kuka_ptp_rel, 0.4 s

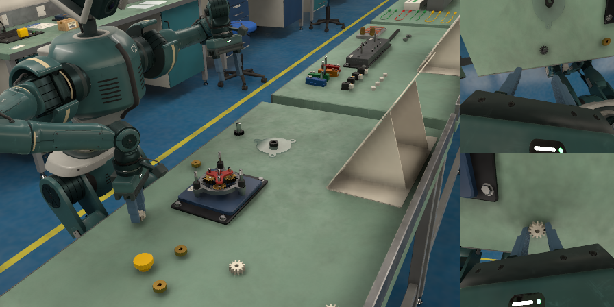R joints 109 62 -123 131 -94 72 45, 338 -239 20, 1 0 -100, 38 -93 0, 32. L joints 140 97 -108 141 -73 103 27, 272 326 186, 19 -8 -98, -36 -93 0, 61. Torso joints 355. Base. Camera 1059 -915 669, -48 74 -46, 85 52 -6

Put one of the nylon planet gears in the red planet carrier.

R: PTP_REL {A1 3.72, A2 1.16, A3 3.23, A4 0.72, A5 5.32, A6 4.32, A7 -1.30}
R: GRIP(26.8)
L: PTP_REL {A1 -0.02, A2 -0.08, A3 -0.03, A4 -0.04, A5 -0.01, A6 -0.04, A7 0.02}
